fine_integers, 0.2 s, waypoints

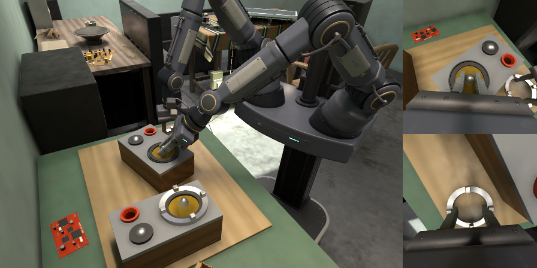R 401 -307 32, 0 0 -100, 84 -54 0, 56. L 548 -189 111, 45 -50 -74, -75 -66 0, 23. Camera 941 329 632, -60 -55 -59, -68 73 1
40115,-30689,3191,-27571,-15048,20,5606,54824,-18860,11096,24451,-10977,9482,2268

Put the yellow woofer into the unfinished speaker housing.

40103,-30706,3184,-27585,-15051,14,7033,54800,-18816,11015,24469,-10983,9477,3369
